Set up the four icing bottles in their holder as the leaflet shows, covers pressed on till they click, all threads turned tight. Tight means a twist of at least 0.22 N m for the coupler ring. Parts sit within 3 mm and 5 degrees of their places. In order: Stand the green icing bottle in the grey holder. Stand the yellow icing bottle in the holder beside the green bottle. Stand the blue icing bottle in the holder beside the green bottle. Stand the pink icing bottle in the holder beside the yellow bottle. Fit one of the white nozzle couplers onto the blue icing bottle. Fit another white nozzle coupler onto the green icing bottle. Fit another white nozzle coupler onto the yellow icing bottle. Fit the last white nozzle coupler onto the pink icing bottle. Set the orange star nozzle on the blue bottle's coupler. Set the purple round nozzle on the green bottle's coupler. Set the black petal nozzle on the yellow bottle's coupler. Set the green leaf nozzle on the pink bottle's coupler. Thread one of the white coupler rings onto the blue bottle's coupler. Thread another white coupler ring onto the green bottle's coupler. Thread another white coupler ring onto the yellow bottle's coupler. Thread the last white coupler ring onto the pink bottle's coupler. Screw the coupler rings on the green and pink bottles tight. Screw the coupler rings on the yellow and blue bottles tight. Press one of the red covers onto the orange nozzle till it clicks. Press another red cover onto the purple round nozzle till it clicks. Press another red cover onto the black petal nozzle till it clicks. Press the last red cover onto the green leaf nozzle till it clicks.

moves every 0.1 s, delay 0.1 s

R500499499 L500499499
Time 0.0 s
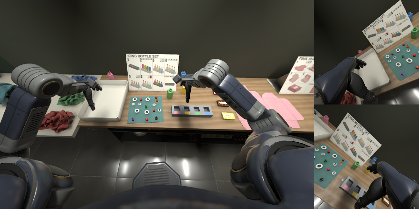C554 R536602350500600500493500600096t515488623i521606624m504606625r487607622l472604602e602588296 L426595335500600500507500400096t515512623i521394624m504394625r487393622l472396602e381589265

hold
Ri501500500r500489501l500498501
Ri502500500m501500500r500458494l502476507
Ri502500500m502500500r502437467l506446496
Rm502500500r503450448l507439468
Rl505462455
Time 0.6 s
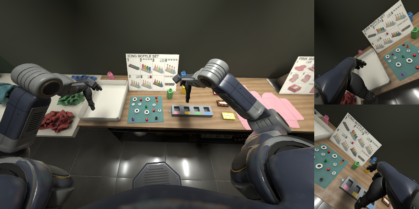C554 R536602350500600500493500600096t515488623i523605624m505606625r488562613l474576609e602588296 L426595335500600500507500400096t515512623i521394624m504394625r487393622l472396602e381589265

Rl501489465
Rl500500486
Rt500501500i500498501m500499500r500500495l500501494
R499500505t500509501i500488501m500491500
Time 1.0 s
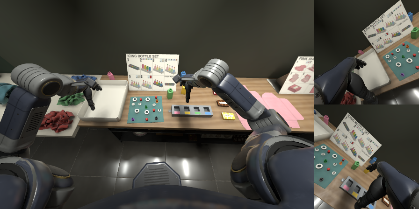C554 R536602350500600500493500600096t515488623i523606624m506606625r490540571l478538563e601588296 L426595335500600500507500400096t515512623i521394624m504394625r487393622l472396602e381589265

R497501514500499500500t500511501i500486501m500488500
R494504526500497500500t500514501i501489500m500488500
R492507537501497500500t500503501i501502500m500499500
R491511543501497500500t500512501i500496500m500494500r500501498l500500498e487495516
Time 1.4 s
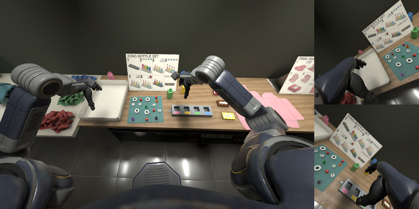C554 R534603359500600499491501600077t515501624i524591626m506594625r490540566l478539560e598587301 L426595335500600500507500400096t515512623i521394624m504394625r487393622l472396602e381589265

R490515543501497500500t500504500i500496500m500496500r500501500l501500500e487495515
R491519540501497500500t500501499i500497500
R492522538501497500500t500499500i500499500m500498500r500500501 L501500498
R492526536501496501500t501512500i499493500m500492499r500500498l500501498
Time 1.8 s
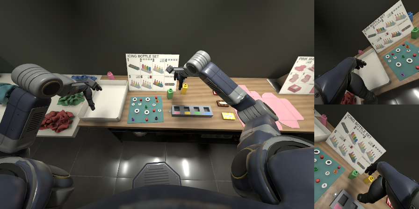C554 R530610376500600499487501599069t515506625i524589626m506590625r490541566l479539560e593586306 L426595335500600500507500400096t515512623i521394624m504394625r487393622l472396602e381589264

R492530534501496501500t500501500i500499500m500499500r500499500l499500500
R493534530501497500500t500506500i500498500m500496500r500500499l500500499e484505508
R495538525501497500500t499494499i500503499m500503500r500500501l500500501e485506506
R496539519501497500500e486510503
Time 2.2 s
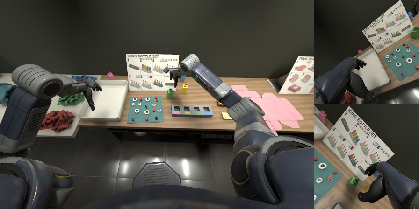C554 R526625393500600499481501598061t515511625i524586626m506586625r490540565l479539559e584588311 L426595335500600500507500400096t515512623i521394624m504394625r487393622l472396602e381589264

R497540512501497500500i500502500e487512500
R499534507501497500500e491511498
R500526502t500499500e493509498
R500516500501499501500e496506498
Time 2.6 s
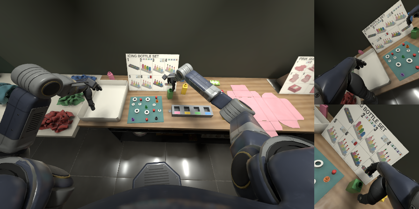C554 R525639398500600499476501597068t515506624i523588625m506588625r490540566l479539560e581591311 L426595335500600500507500400096t515512623i521394624m504394625r487393622l472396602e381589264

R500509499
hold
hold
hold
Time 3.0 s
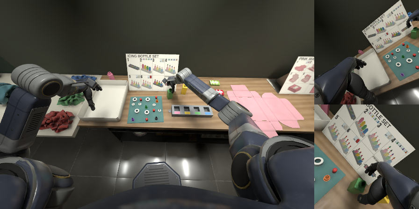C554 R525645398500600500475500597068t515505624i523588626m506588625r490540566l479539560e580594310 L426595335500600500507500400096t515512623i521394624m504394625r487393622l472396602e381589264

hold
hold
R501499498
R501499497
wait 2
R500501499t500502500m500499500
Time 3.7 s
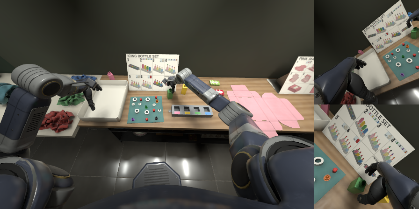C554 R525645398500600500476500597068t515505624i523588626m506588625r490540566l479539560e580594309 L426595335500600500507500400096t515512623i521394624m504394625r487393622l472396602e381589265

R501512499t500510500i500491500m500491500
R501522499t500513500i500489500m500488500
R501522499t500512500i500489500m500488500
R501516499t500510500i500488500m500489500
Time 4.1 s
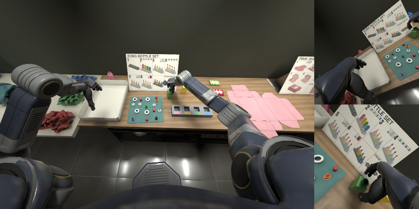C554 R525650398500600500476500597053t515513624i523581626m506581625r490540566l479539560e579596309 L426595335500600500507500400096t515512623i521394624m504394625r487393622l472396602e381589265

R500509498t501502500i500498500m500499500
Rt501512498i500494499m500495499r500500498l500500498
Rt502525493i499490497m500490496r500500497
Rt503531490i498484496m500485495l501500497
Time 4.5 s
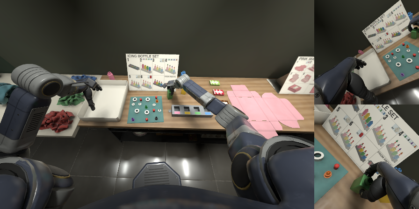C554 R525655398500600500476500597038t515521624i524574626m506574625r490540566l479539559e578597308 L426595335500600500507500400096t515512623i521394624m504394625r487393622l472396602e381589264

Rr500500497
Rt503530490i498482496m499483495r500500497l501501498
R501497499t503528491i499483496m499484495l501500498
R501487499t502526492i499484497m499485496r500500497l500500498
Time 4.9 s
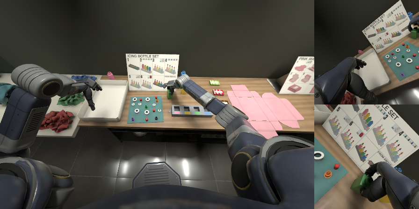C554 R525654398500600500476500597034t515523624i523572625m506572625r490540561l479540555e578597308 L426595335500600500507500400096t515512623i521394624m504394625r487393622l472396602e381589264

R504476497500501500500t502524493i499486497m500487496l500500498
R516471487500503500500t501521495i499489498m500489497r500500497l500500498e519494494
R530472476500505500500t501518495i499490497m500491497l500501498e530498483
R539479470500506500500t501516496i499491498m500492497r499501498l500501498
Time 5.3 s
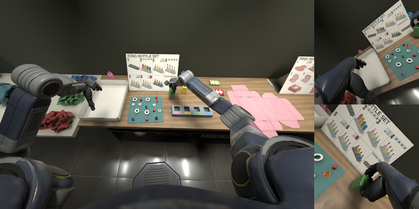C555 R530645394500600500479500598035t515522624i524572626m506572625r491540558l479540553e583596306 L426595335500600500507500400096t515512623i521394624m504394625r487393622l472396602e381589264

R542486467500507500500t501514497i499492498m500493498
R544490467499507500500t501515497m500492498l500501499
R544493467499506500500t501518496i499491498m500491498r500501499e523507464
R543495467499506500500t501519495e521507462
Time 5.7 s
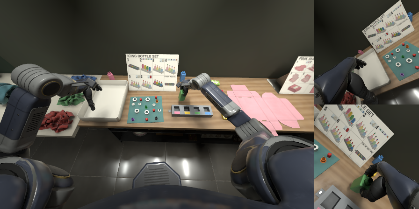C554 R551639379500600501490499599035t515522624i523572625m506572625r490541557l478541551e598601288 L426595335500600500507500400096t515512623i521394624m504394625r487393622l472396602e381589265

R542497467499507500500r500502499e517508461
R541500467499507500500m499491497e512508461
R538502470499506499500e508507463
R528506478499505499500e503506472
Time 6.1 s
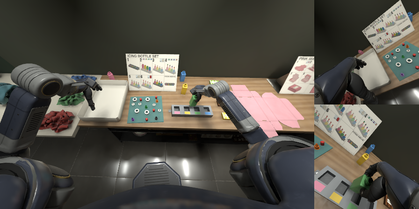C554 R567638367500600501499499600035t515522624i523572625m506572625r490543556l478542551e603603274 L426595335500600500507500400096t515512623i521394624m504394625r487393622l472396602e381589265

R518508486500504500500e500505482
R508507493
R502505497
R500502499499500500500
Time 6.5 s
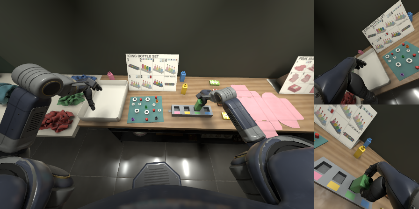C554 R573642362500600501504499600035t515522624i523572625m506572625r490543556l478542551e603606264 L426595335500600500507500400096t515512623i521394624m504394625r487393622l472396602e381589265

hold
L500499498
hold
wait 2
R500499499501500499500
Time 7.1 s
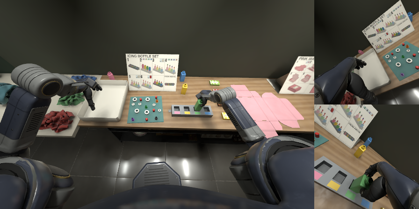C554 R573642362500600500504500600035t515522624i523572625m506572625r490543556l478542551e603606264 L426595335500600500507500400096t515512623i521394624m504394625r487393622l472396602e381589265

R499499501501500498500
R499501501501500498500
R500503500
R500505499
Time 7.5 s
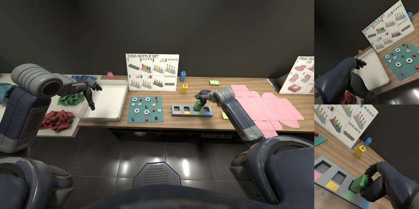C554 R573643362502600501504499600035t515522624i523572625m506572625r490543556l478542551e602607265 L426595335500600500507500400096t515512623i521394624m504394625r487393622l472396602e381589265

R500505499
R500504498
R500504498
R500505499
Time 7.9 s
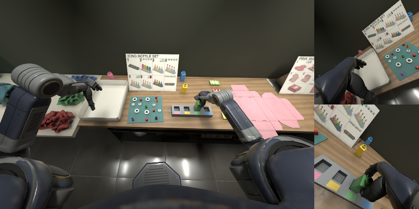C554 R573645362502600501504499600035t515522624i523572625m506572625r490543556l478542551e602608264 L426595335500600500507500400096t515512623i521394624m504394625r487393622l472396602e381589265

R500505499
R500504499
R500504499
R500504499
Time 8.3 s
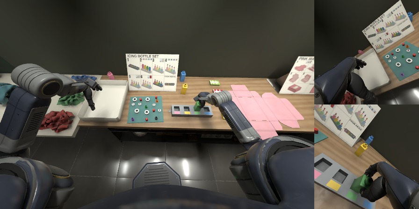C554 R573648362502600501504499600035t515522624i523572625m506572625r490543556l478542551e601609263 L426595335500600500507500400096t515512623i521394624m504394625r487393622l472396602e381589265

R500504499t502520495i499490498m500490496
R500505499
R500505499
R500505498
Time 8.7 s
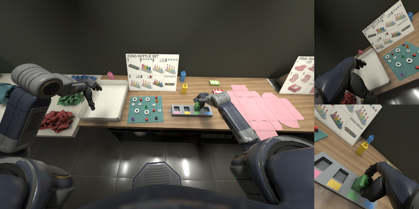C554 R573650362502600501504499600035t515522624i523572625m506572625r490543556l478542551e600609263 L426595335500600500507500400096t515512623i521394624m504394625r487393622l472396602e381589265

R500504498
R500504499t501521495
hold
R500500499
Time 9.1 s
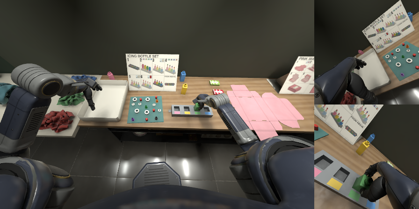C554 R573652362502600501504499600035t515522624i523572625m506572625r490543556l478542551e599610262 L426595335500600500507500400096t515512623i521394624m504394625r487393622l472396602e381589265

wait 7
Rt501513497i500494499m500493498
Rt500503500i500499500m500498500
R500498499t500499500i500501500m500501500
R500497499t500498500i500502500m500502500
R500496499t500497500i500504500m500503500
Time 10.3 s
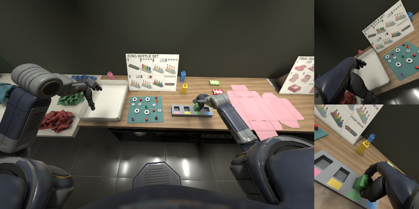C554 R573652362502600501504499600038t515520624i524573625m506573625r490543556l478542551e599610262 L426595335500600500507500400096t515512623i521394624m504394625r487393622l472396602e381589265

R500494499t500495500i500505500m500505500r500500501l500500501
R499486499t500487500i500513500m500513500r500500503
R499477500t500488500i500512500m500512500r500499504l501498505e508490508
R497470509500501500500r500498507l500499503e510486520
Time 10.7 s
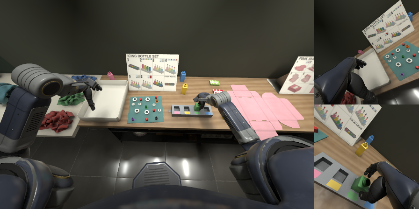C554 R573646363502600501504499600062t515509624i524585626m506585625r490542559l478541553e601608264 L426595335500600500507500400096t515512623i521394624m504394625r487393622l472396602e381589265

R493468521500502500500m500503500l501497504e507483533
R488477533500503500500r500500503l501498503e500483544
R486488543500504500500m500501500r500500502e493483548
R484496546500504501500r500500502l500500502e487484548
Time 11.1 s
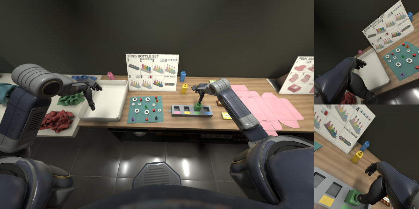C554 R569636377502600500508499600068t514506624i524588625m506588625r490541564l479538558e602601282 L426595335500600500507500400096t515512623i521394624m504394625r487393622l472396602e381589265

R484500546500504501500e483485545
R484503546501504500500e478485543
R485505545501504500500l500501501e474485540
R486509543501504501500e471486537
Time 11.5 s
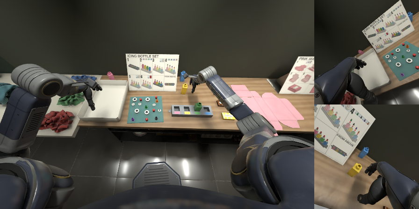C554 R562638398501600500514500599068t515506624i524588625m506588625r490541566l479538559e593594301 L426595335500600500507500400096t515512623i521394624m504394625r487393622l472396602e381589264

R487512538501503501500
R492512528501503500500r500499500
R496512517501503500500
R499509507
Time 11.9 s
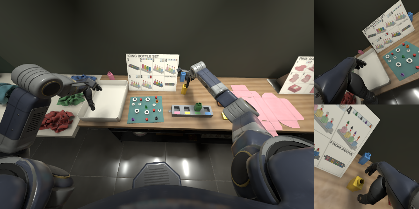C555 R557643411500600499519501598068t515506624i524588625m506588625r490540566l479539559e582589311 L426595335500600500507500400096t515512623i521394624m504394625r487393622l472396602e381589264

R501505500
R502503498
hold
hold
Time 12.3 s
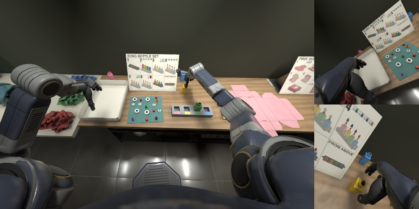C554 R557644412500600500519500598068t515506624i524588625m506588625r490540566l479539559e581590311 L426595335500600500507500400096t515512623i521394624m504394625r487393622l472396602e381589264

hold
R500512498t500508500i500492500m500492500
R500524498t500512500i500488500m500488500
R500524498t500512500i500488500m500488500
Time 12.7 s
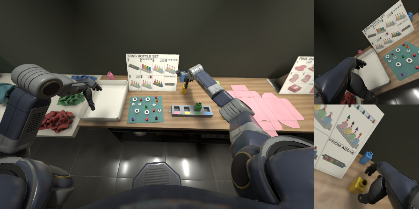C554 R557650411500600500519500598055t515512624i524581626m506582625r490540566l479539559e580592311 L426595335500600500507500400096t515512623i521394624m504394625r487393622l472396602e381589264

R500516499t500510500i500488500m500488500
R501508499t500509500i500495500m500495500
Rt500502500m500495500
Rt501504499i500496499m500497499
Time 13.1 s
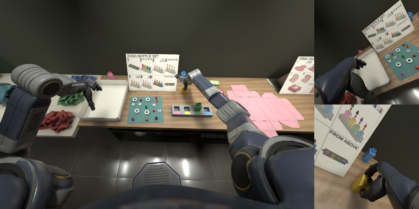C554 R557654411500600500519500598038t515520625i524573626m506572626r490540566l479539559e578593311 L426595335500600500507500400096t515512623i521394624m504394625r487393622l472396602e381589264

R500500498t502517496i499489498m500491497r500501498l500500498
Rt503529491i498484496m499486495r500500497l501500497
Rr500500497
R500497499t502527492i498485496m499486495r500500497l501501497
R501489499t502524494m500487496r500500497
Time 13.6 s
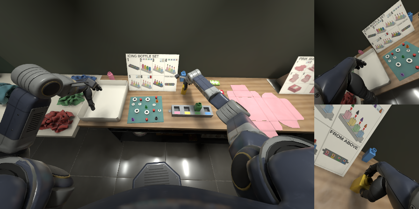C554 R557655411500600500519500598035t515522624i523571625m506571625r490540563l479539557e578593311 L426595335500600500507500400096t515512623i521394624m504394625r487393622l472396602e381589264

R501479497t502522494i499486497m500488496r500500497l500500498
R500473486500499500500t502520495i499488497m500489497r500500497l500500498e517496493
R499471473500497500500t501518496i499490498m500491498l500500498e525501485
R499476462500496500500t501516497i499491498m500492498r500501497l500501498e526508477
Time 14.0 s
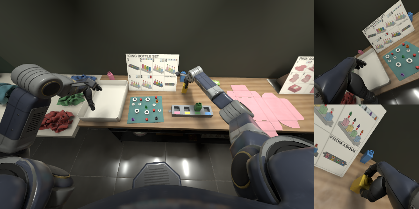C555 R557646407500600500518500598035t515521624i524571625m506571625r490540559l479540554e586593306 L426595335500600500507500400096t515512623i521394624m504394625r487393622l472396602e381589264

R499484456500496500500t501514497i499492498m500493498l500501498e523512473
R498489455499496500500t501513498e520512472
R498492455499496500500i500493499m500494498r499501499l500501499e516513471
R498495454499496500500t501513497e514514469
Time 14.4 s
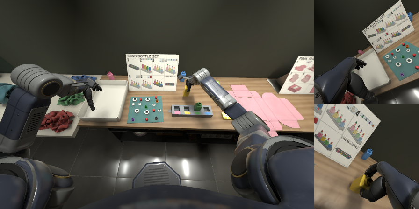C554 R556639389501600501512499599036t515520624i523570625m506570625r490541557l478541551e595599293 L426595335500600500507500400096t515512623i521394624m504394625r487393622l472396602e381589265

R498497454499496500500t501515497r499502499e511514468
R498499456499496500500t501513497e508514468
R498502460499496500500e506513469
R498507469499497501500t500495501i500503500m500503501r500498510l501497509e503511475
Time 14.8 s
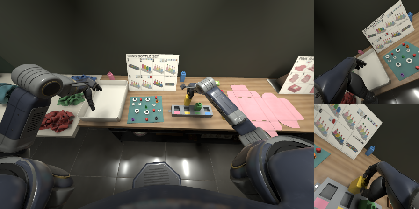C554 R556638372501600501507499600022t515529623i524566625m506566624r490543556l478542551e598604282 L426595335500600500507500400096t515512623i521394624m504394625r487393622l472396602e381589265

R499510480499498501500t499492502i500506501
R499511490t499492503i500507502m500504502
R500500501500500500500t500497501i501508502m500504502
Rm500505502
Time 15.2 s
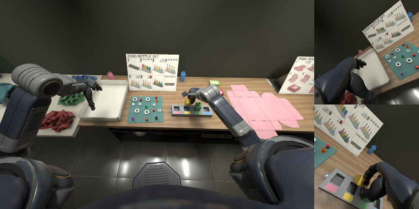C554 R555638364500600503504497600027t515524624i523565624m506567624r490540565l479539560e599607275 L426595335500600500507500400096t515512623i521394624m504394625r487393622l472396602e381589266

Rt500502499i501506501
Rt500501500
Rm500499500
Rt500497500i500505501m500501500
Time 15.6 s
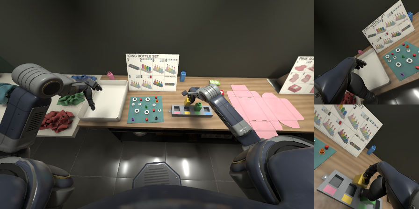C554 R555638365500600503504497600033t515524624i524572625m506573626r490541566l479539560e599607274 L426595335500600500507500400096t515512623i521394624m504394625r487393622l472396602e381589265

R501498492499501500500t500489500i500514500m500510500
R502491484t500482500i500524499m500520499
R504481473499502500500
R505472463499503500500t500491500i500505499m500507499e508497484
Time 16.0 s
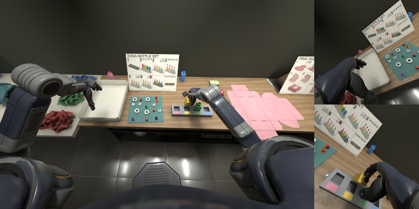C554 R556636361500600503505497600055t515514625i524585626m506583626r490541566l479539560e599608272 L426595335500600500507500400096t515512623i521394624m504394625r487393622l472396602e381589265

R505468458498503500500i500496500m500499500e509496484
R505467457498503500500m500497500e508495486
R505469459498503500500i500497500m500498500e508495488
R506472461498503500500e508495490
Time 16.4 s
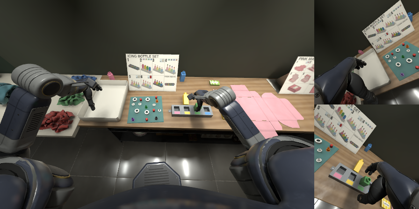C554 R557623344500600501509499600070t515505625i524590625m506590625r490541566l479539560e602607264 L426595335500600500507500400096t515512623i521394624m504394625r487393622l472396602e381589265

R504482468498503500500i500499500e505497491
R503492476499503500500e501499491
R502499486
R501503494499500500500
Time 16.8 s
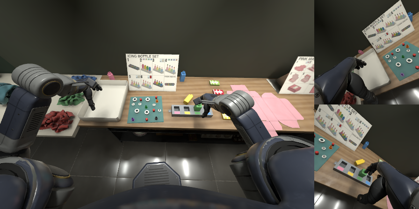C554 R559615330500600500514500599068t515505625i524588625m506589625r490541566l479539560e604606259 L426595335500600500507500400096t515512623i521394624m504394625r487393622l472396602e381589265

hold
hold
hold
hold
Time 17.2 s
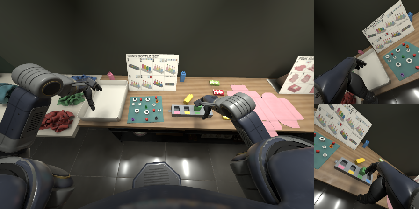C554 R559616329500600499514501599068t515505625i524588625m506589625r490541566l479539560e604606257 L426595335500600500507500400096t515512623i521394624m504394625r487393622l472396602e381589265

hold
B501497498
B503490494
B506482488
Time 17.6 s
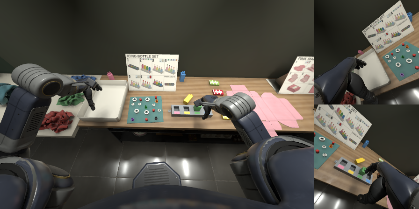C554 R560615329500600499514501599068t515505625i524588625m506589625r490541566l479539560e606606258 L426595335501600500507500400096t515512623i521394624m504394625r487393622l472396602e382589266

B510473482
B512464476
B514457472
B516451468
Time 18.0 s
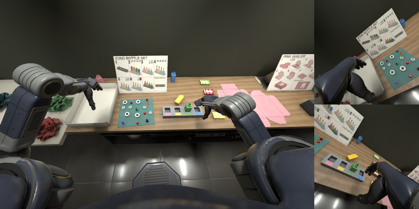C554 R560616329500600499514501599068t515505625i524588625m506589625r490541566l479539560e605606257 L426595335500600500507500400096t515512623i521394624m504394625r487393622l472396602e382589266

B517446464
B518442461
B519439460
B520436458
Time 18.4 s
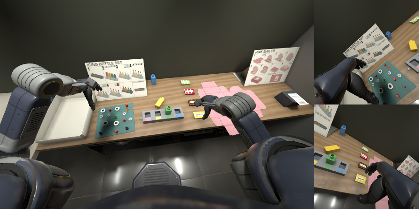C554 R560615329500600499514501599068t515505625i524588625m506589625r490541566l479539560e601606258 L426595335500600500507500400096t515512623i521394624m504394625r487393622l472396602e378589262

B520435457
B520436458
B520438460
B519441461
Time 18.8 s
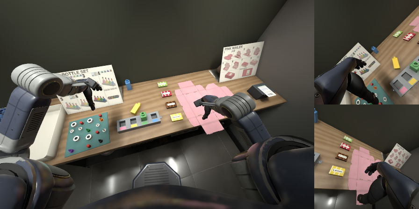C555 R559616329500600499514501599068t515505625i524588625m506589625r490541566l479539560e600606257 L426595335500600500507500400096t515512623i521394624m504394625r487393622l472396602e376589261

B517445464
B516451467
B514457471
B512464476
